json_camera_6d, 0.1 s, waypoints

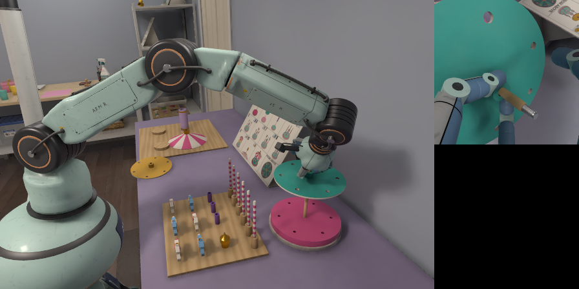R 251 68 793, 3 45 89, 61 -72 34, 50, tips 0 -9 147, 52 30 147, -25 15 149. Base. Camera 616, -5 -90 -42
{"arm": {"position": [0.251, 0.068, 0.793], "rotation": [-0.792, -0.531, 0.302, 0.610, -0.715, 0.342], "gripper": 0.050, "thumb": [0.000, -0.009, 0.147], "index": [0.052, 0.030, 0.147], "middle": [-0.025, 0.015, 0.149]}, "base": [0.000, 0.000, 0.000]}

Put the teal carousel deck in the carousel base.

{"arm": {"position": [0.255, 0.128, 0.820], "rotation": [-0.797, -0.528, 0.294, 0.603, -0.723, 0.338], "gripper": 0.035, "thumb": [0.000, -0.007, 0.146], "index": [0.051, 0.030, 0.147], "middle": [-0.023, 0.013, 0.148]}, "base": [0.000, 0.000, 0.000]}
